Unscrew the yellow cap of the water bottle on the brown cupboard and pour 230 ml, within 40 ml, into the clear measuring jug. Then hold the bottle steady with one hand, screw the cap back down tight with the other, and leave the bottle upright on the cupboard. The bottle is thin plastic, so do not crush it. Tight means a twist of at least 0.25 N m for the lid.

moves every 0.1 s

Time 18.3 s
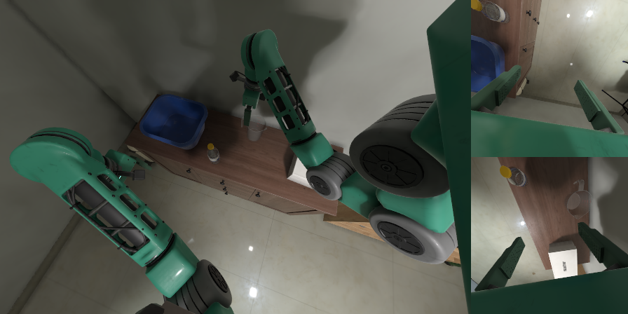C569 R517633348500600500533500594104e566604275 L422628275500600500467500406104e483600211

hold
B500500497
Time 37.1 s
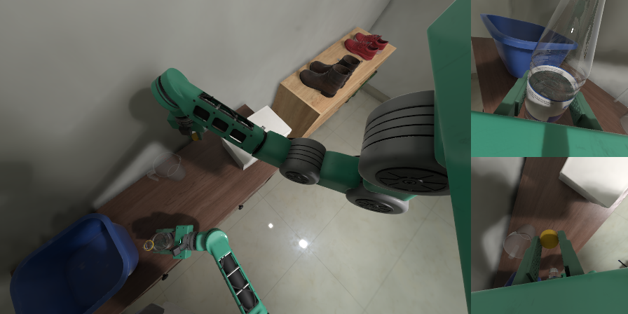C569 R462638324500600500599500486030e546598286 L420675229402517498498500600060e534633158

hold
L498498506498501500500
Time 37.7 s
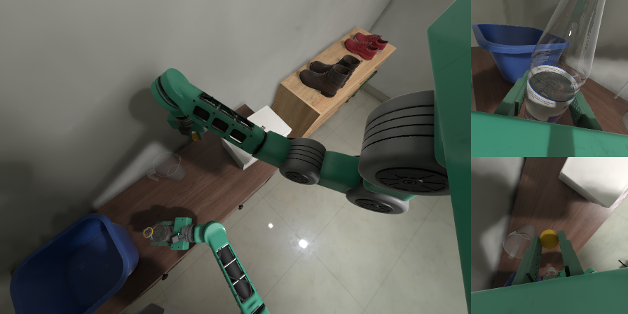C569 R462638324500600500599500486030e546598286 L418673236401516498500511599060e530634164

L487490541481504501500
L488491537481504501500
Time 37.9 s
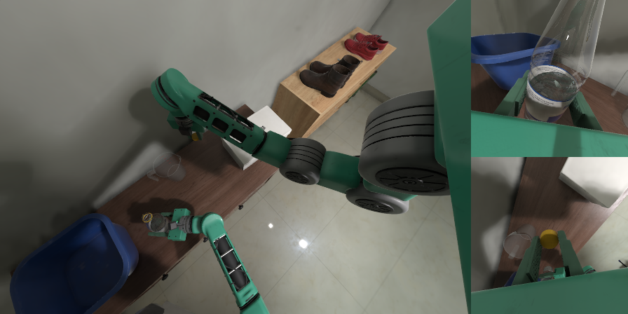C569 R462638324500600500599500486030e546598286 L415671246401515499503526596060e525634171

L489491535481505501500
L491491532481505501500
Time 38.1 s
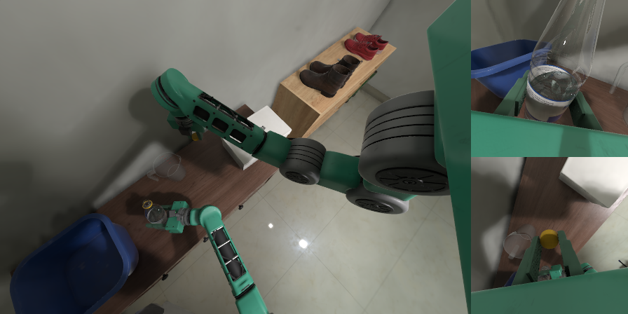C569 R462638324500600500599500486030e546598286 L413670251401514499504535593060e522633176

L491491530480504501500
L492492527480504501500
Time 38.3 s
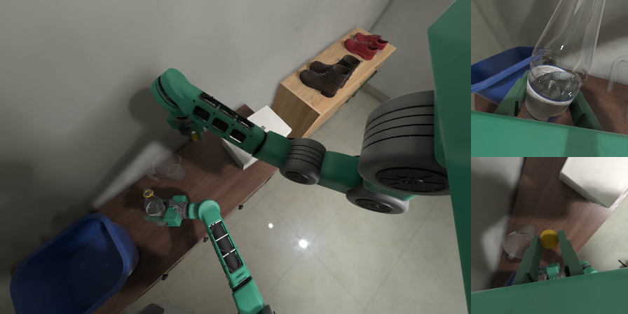C569 R462638324500600500599500486030e546598286 L411668259401513501507551586060e520632181

L492493524481503501500
L494494520481503502500
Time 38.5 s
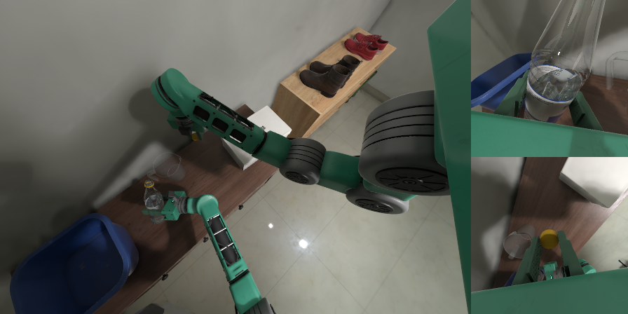C569 R462638324500600500599500486030e546598286 L409667264401513501509562578060e517630185

L494494518480502502500
L495495516480502502500
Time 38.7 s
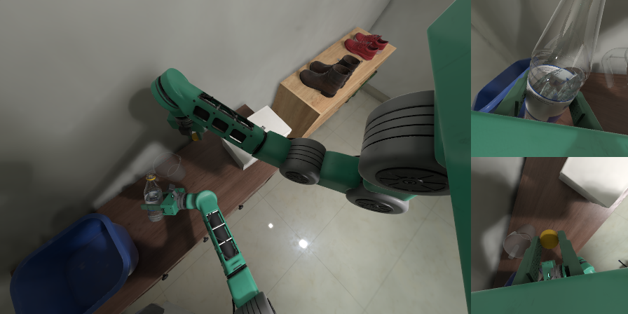C569 R462638324500600500599500486030e546598286 L408666268401511501509572569060e515629189

L495495514481502502500
L497497510481501502500
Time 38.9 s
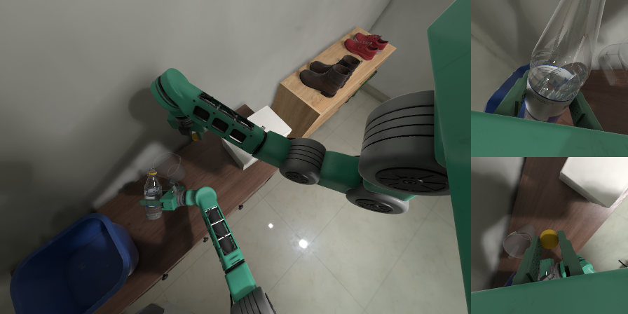C569 R462638324500600500599500486030e546598286 L407665271401510501509581558060e514628192

L497497508482501503500
L498498506484500503500
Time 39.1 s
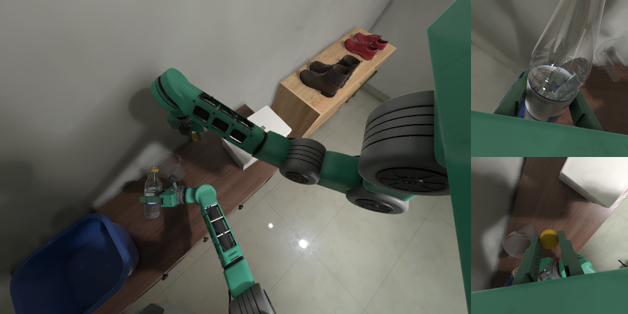C569 R462638324500600500599500486030e546598286 L406664272400508500507588547060e513626195

L498498505487500502500
L499498503491500501500
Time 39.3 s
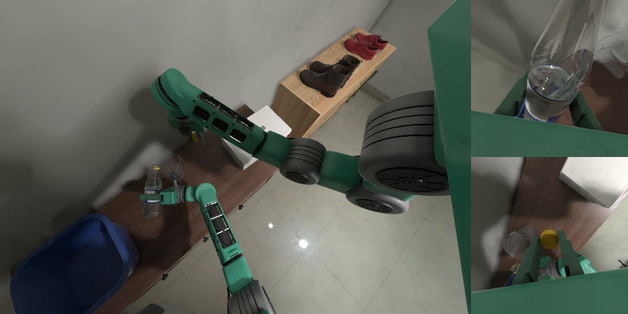C569 R462638324500600500599500486030e546598286 L406664273400507499506592539060e512625196

L499499502494500501500
hold
